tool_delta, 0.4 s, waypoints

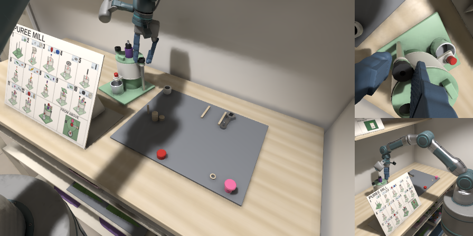R -128 385 745, -17 99 0, -98 -17 -6, 31. Base. Camera 546, 4 68 73, 100 -6 0

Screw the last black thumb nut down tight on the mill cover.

R511494500500519398500 B500500500
